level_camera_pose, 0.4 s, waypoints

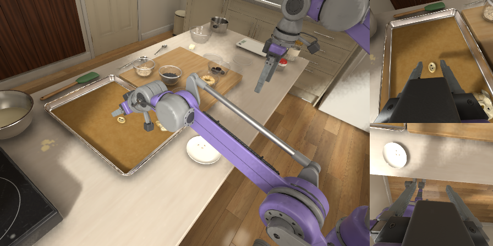R 306 361 588, 0 100 0, 60 0 80, 80. L -163 529 574, -50 72 48, 70 0 71, 47. Camera 588, 9 70 71, 99 -12 0
R576590397500600500560500580080 L459632394450572548570500571047

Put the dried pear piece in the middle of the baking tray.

R577590397 L464616389449571549570500571080
